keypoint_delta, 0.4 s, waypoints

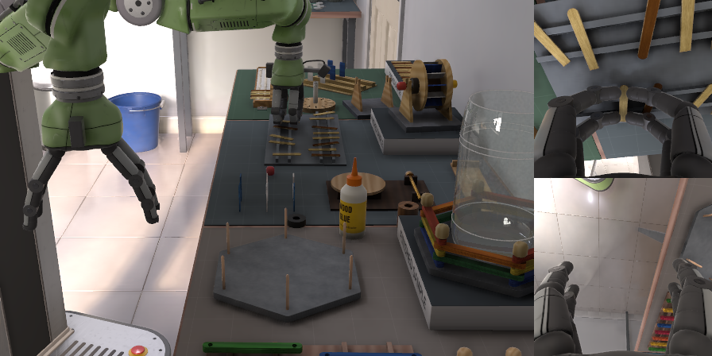R -222 374 792, 0 100 0, 99 0 11, 126, tips 18 -74 147, 18 74 147, -18 74 147, -18 -74 147. L 42 490 1486, 0 100 0, -20 0 -98, 5, tips 18 11 131, 18 -10 131, -18 -10 131, -18 11 131. Base. Camera 503, 0 39 92, 100 1 0

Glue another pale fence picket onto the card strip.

R500500501 L489469544496500507504500493t500497498i500505497m500506497r500494497 B499500500
